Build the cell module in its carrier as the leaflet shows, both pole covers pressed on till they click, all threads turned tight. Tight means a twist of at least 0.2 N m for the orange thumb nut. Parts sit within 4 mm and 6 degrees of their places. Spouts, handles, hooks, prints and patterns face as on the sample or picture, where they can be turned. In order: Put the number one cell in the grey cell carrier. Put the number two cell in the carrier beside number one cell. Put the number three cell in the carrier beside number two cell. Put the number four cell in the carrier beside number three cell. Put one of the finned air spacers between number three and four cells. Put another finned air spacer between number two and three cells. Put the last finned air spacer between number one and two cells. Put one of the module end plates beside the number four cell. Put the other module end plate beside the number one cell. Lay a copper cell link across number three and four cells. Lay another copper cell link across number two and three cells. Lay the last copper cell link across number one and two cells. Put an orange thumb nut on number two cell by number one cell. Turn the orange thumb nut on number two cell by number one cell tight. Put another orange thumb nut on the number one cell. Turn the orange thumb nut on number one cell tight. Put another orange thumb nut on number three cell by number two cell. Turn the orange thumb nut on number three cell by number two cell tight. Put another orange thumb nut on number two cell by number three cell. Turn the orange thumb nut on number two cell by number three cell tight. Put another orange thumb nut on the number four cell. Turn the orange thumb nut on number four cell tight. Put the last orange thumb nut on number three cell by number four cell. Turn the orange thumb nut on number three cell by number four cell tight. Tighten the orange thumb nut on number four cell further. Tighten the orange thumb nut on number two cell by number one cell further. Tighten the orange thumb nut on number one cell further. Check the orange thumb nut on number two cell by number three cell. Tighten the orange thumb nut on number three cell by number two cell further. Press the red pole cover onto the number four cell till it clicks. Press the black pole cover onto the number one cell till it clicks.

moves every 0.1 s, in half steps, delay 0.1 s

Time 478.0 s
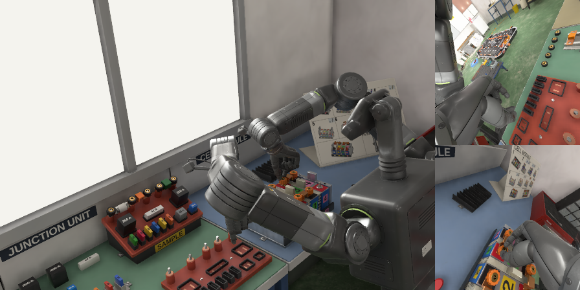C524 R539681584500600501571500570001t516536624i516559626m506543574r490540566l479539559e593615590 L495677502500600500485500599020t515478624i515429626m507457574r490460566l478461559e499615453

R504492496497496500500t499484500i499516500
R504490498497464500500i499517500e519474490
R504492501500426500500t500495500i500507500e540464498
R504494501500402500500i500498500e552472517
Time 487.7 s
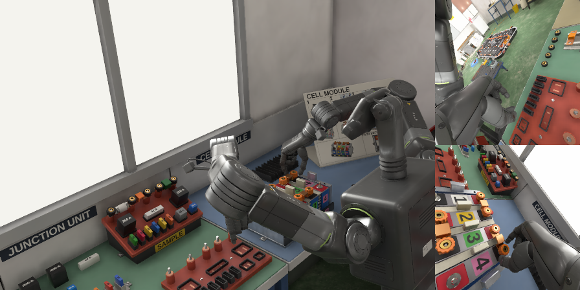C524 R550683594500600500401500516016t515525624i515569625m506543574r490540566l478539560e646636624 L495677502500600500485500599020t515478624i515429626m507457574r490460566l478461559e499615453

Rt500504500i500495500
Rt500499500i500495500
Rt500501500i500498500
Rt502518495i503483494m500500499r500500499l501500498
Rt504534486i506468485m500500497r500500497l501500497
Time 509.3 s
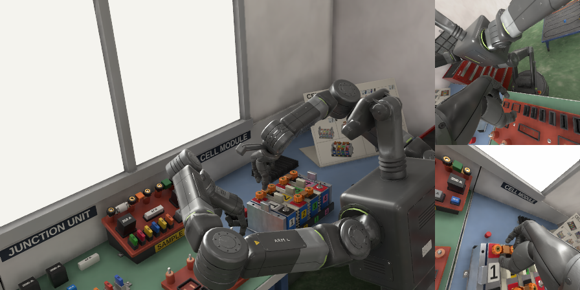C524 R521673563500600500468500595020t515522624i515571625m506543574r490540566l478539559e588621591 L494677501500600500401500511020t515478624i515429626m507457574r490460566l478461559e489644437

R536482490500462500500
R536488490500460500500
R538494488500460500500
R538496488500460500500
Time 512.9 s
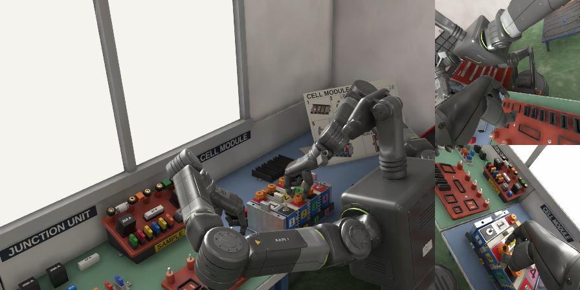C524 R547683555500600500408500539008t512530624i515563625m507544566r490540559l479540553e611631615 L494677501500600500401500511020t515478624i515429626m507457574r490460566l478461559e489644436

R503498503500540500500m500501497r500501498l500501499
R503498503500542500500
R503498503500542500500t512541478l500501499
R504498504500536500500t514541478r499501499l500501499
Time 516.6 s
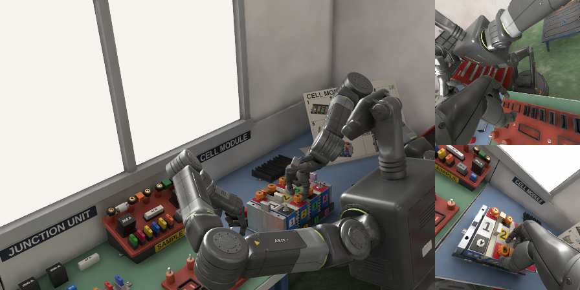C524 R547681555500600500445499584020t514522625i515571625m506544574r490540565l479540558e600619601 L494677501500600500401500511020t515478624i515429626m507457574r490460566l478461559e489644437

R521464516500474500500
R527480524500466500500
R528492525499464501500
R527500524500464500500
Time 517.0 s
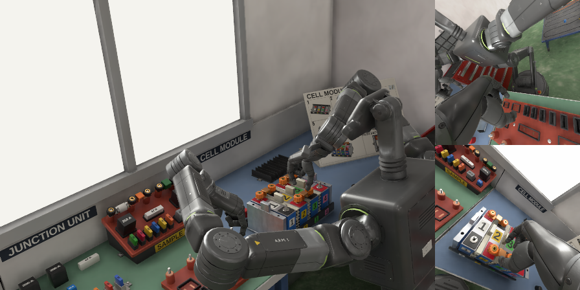C524 R551675558500600500431500572020t514522625i515571625m506543574r490540566l478539559e608619606 L494677501500600500401500511020t515478624i515429626m507457574r490460566l478461559e489644437

R528506523500464500500
R527512521500464500500
R528520523500466500500
R519530517500476500500
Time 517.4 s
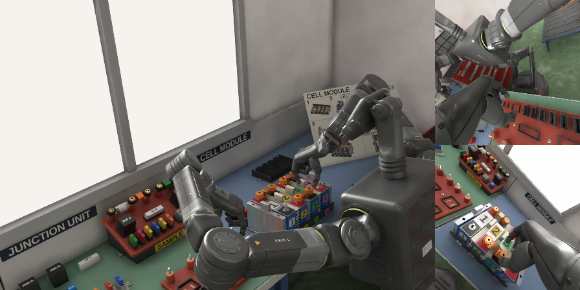C524 R556677563500600500415500553020t514522625i515571625m506543574r490540566l478539559e619627616 L494677501500600500401500511020t515478624i515429626m507457574r490460566l478461559e489644436

R513536509499488499500
R506528503
R503512500500498500500
hold
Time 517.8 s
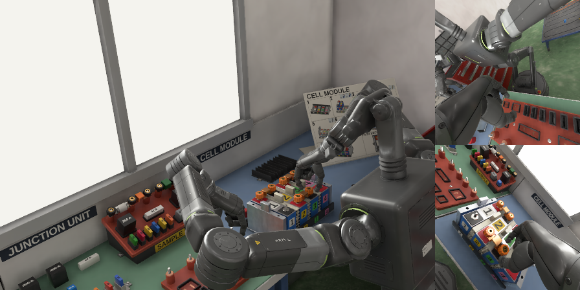C524 R557683565500600500411501545020t514522625i515571625m506543574r490540566l478539559e623633621 L494677501500600500401500511020t515478624i515429626m507457574r490460566l478461559e489644436

hold
hold
R503498500500486500500t501506500i500496500
R503498500500472500500e525514511
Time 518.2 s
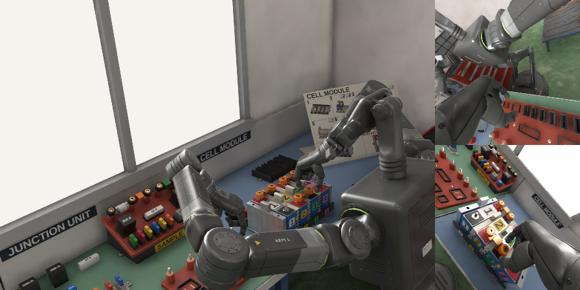C524 R558683565500600500410500544020t514522625i515571625m506543574r490540566l478539559e623634621 L494677501500600500401500511020t515478624i515429626m507457574r490460566l478461559e489644436

R503498503500476500500t500505500
Rt500505500i500496500
R504498501t499500500
R503498500499500501500i500496500
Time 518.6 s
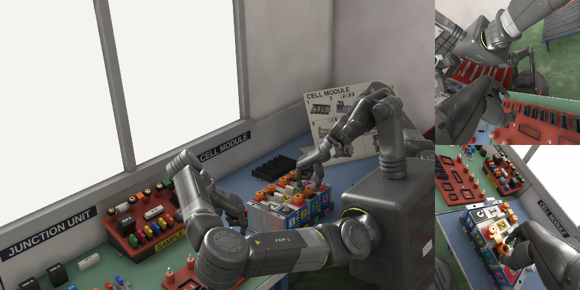C524 R558683565501600500405500532012t516528625i516567625m506543574r490540566l478539559e627636622 L494677501500600500401500511020t515478624i515429626m507457574r490460566l478461559e489644436

Rt500509498i500494499
Rt502527491i503478492m500500497r500500498l501500498
Rt505541481i507465482r500500497
Rt505544476i508460477m500500497r500500497l501501497
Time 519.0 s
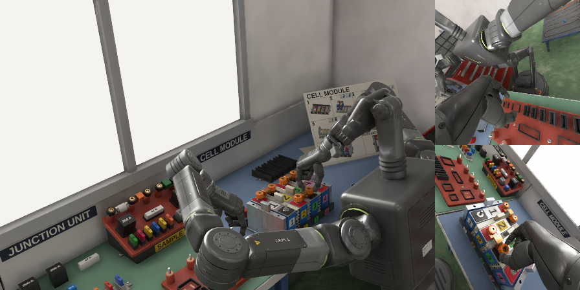C524 R558683565500600499405500532009t516530624i515564625m506544573r490540565l479539558e627636623 L494677501500600500401500511020t515478624i515429626m507457574r490460566l478461559e489644436

Rm500500497r500500497
R503498500500508500500m500500497r500500497l501500498
R500498500500524500500t504543477i508460477m500500497r500500497l500500498
R500498500501536501500i508459477m500500497r500500497l500500498
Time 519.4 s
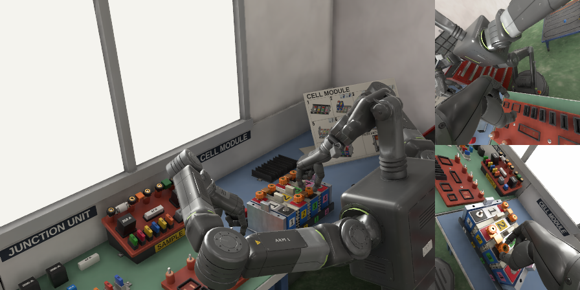C524 R558683565500600499407500536008t516531624i516565625m506544569r490540561l479540555e627636623 L494677501500600500401500511020t515478624i515429626m507457574r490460566l478461559e489644436

R500498500501542501500
R501498501500542500500t507542477m500500497r500501497l500501498
R502498504500544500500
R502498504501544499500t511542478m500500497l500501498
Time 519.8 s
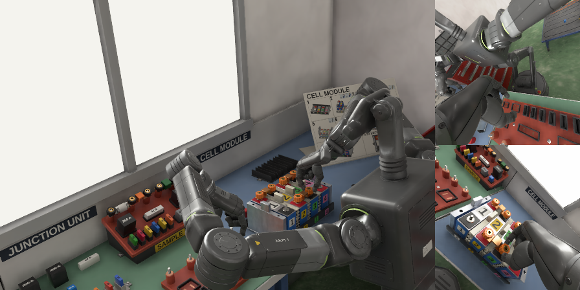C524 R558683565500600499420500560007t510532624i516564625m506544565r490540558l479541553e620630618 L494677501500600500401500511020t515478624i515429626m507457574r490460566l478461559e489644436

R503496503501544499500
R503498503500544500500t514542477m500501498r500501499l500501499e467470468
R504498504500544500500e480454460
R504496504501544499500e484448456
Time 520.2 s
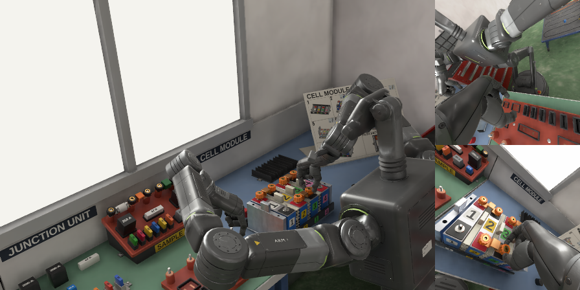C524 R557683565499600500441500581007t508532623i517563625m506544563r490541557l478542551e613625613 L494677501500600500401500511020t515478624i515429626m507457574r490460566l478461559e489644436

R503496503501544499500t516542477r499501499e481454456
R503498503500538500500e485462460
R504498504500528500500e493468466
R504496504500520500500t518542477i507461478r500501500
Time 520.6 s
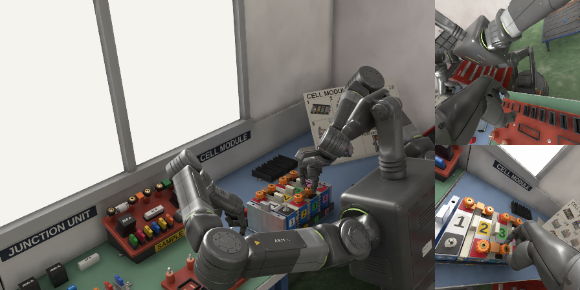C524 R557683565499600500464500593007t508532623i517563625m506545562r490542556l478542551e610616605 L494677501500600500401500511020t515478624i515429626m507457574r490460566l478461559e489644437

R506496503500518500500
R506498503500516500500
R506498503501516499500t519543476
R506496503501514499500
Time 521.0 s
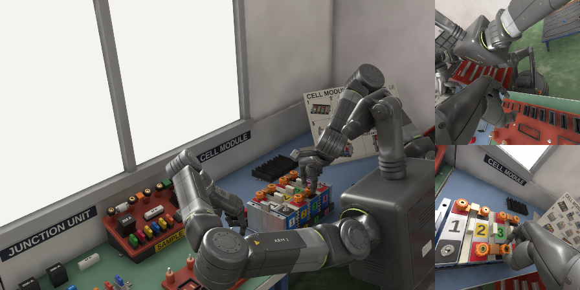C524 R557683565499600500474500597007t508532623i517563625m506545562r490543556l478542551e609614602 L494677501500600500401500511020t515478624i515429626m507457574r490460566l478461559e489644437

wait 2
Rt516534485i504470486
Rt506512497i501489497
Rt500499500i500501500
hold
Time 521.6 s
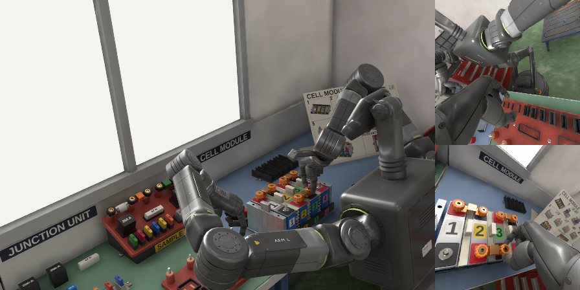C524 R558683565500600500478500598008t509531624i517564625m506545562r490543556l478542551e608613601 L494677501500600500401500511020t515478624i515429626m507457574r490460566l478461559e489644437

Rt500499500i499502500
R503498500t501499500i500502500
Rt502495499i500506500m500500502r500499501l500499501
Rt504493500i499507500m500499506r500500503l500500503
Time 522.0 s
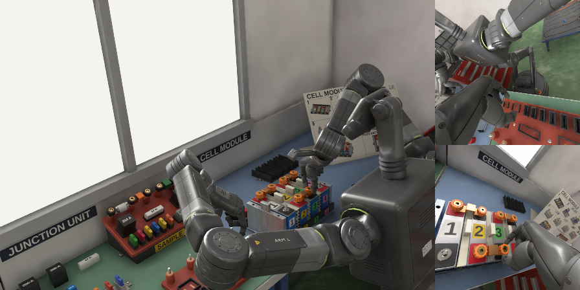C524 R558683565500600500479500598013t509528624i517566625m506545562r490543556l478542551e608613601 L494677501500600500401500511020t515478624i515429626m507457574r490460566l478461559e489644437

Rt505495500i499504500m500498507r500499504l500499504
Rt504499501i499500501m500499507r500497505l501498506
Ri499498500m500500506r500498506
Rl500500502
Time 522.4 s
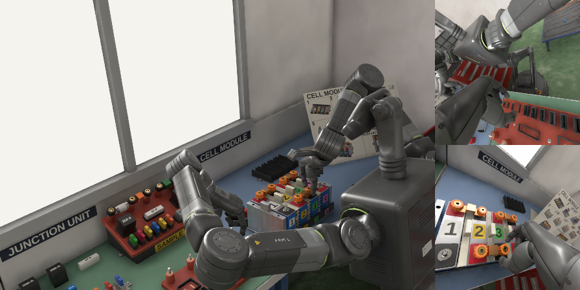C524 R558683565500600500479500598020t514522624i516572625m506543570r490541561l478540556e608613601 L494677501500600500401500511020t515478624i515429626m507457574r490460566l478461559e489644437

Rr500501503l500500502
Rr500500502
hold
Rm500500501
R501484501l501499500
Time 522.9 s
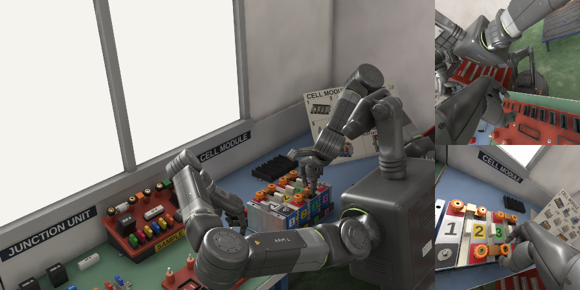C524 R558683565500600500479500598019t514523625i515570625m506543574r490540566l478540559e608613601 L494677501500600500401500511020t515478624i515429626m507457574r490460566l478461559e489644437

R499458501500498500500
R489440503500488500500e525484499
R471438509500474500500e524492506
R458450514499464501500e519504515
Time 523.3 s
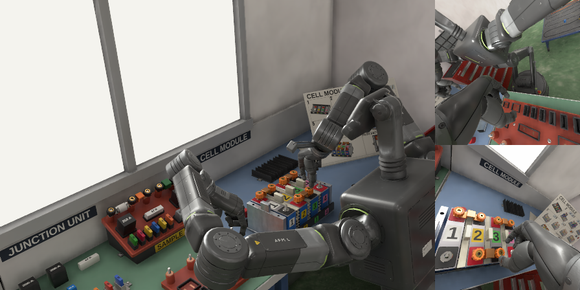C524 R556675565500600500474500596019t514523625i515570625m506543574r490540566l479539559e611611600 L494677501500600500401500511020t515478624i515429626m507457574r490460566l478461559e489644436

R451464515499460501500
R451476515500458500500
R451482515500458500500
R453488514500458500500
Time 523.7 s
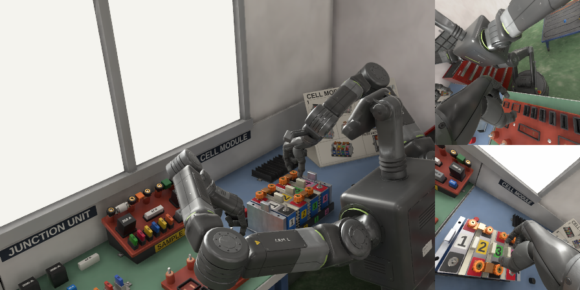C524 R546668568501600500448501585019t514523625i515570625m506543574r490540566l479539559e613613604 L494677501500600500401500511020t515478624i515429626m507457574r490460566l478461559e489644437

R453490514500460503500
R453494514500460503500
R451498515499460501500
R451504515500458500500
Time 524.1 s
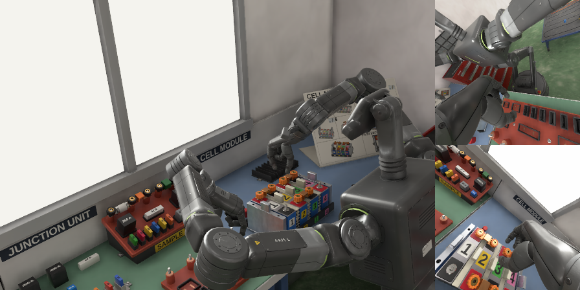C524 R535667571500600500426500567019t514523625i515570625m506543574r490540566l479539559e613619608 L494677501500600500401500511020t515478624i515429626m507457574r490460566l478461559e489644436

R453508517501458501500
R454512515500458503500e491532516
R453514514499460501500
R453522514499460501500
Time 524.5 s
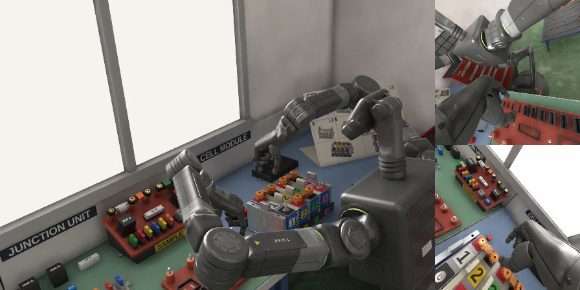C524 R525669574500600500410500543019t514523625i515570625m506543574r490540566l479539559e611626612 L494677501500600500401500511020t515478624i515429626m507457574r490460566l478461559e489644436

R453528514499460501500
R451538515501458501500
R453548514501458501500
R455568514500460500500
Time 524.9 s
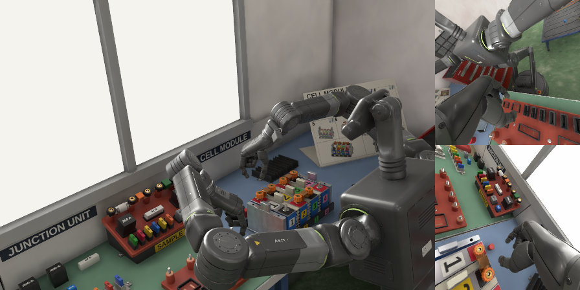C524 R515676577501600500401501516019t514523625i515570625m506543574r490540566l479539559e607635615 L494677501500600500401500511020t515478624i515429626m507457574r490460566l478461559e489644436

R460588512499466501500e475564510
R469598510499474501500
R485592505500484503500
R496568502501492501500
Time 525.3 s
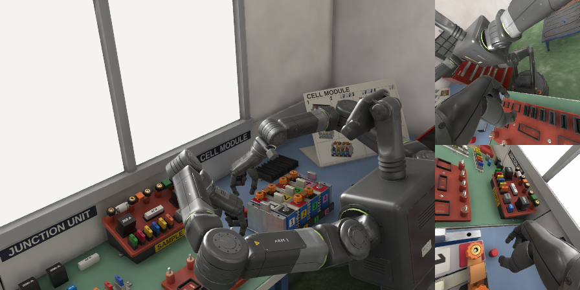C524 R507693580501600499400501495019t514523625i515570625m506543574r490540566l479539559e602647617 L494677501500600500401500511020t515478624i515429626m507457574r490460566l478461559e489644436

hold
R503504500
hold
hold
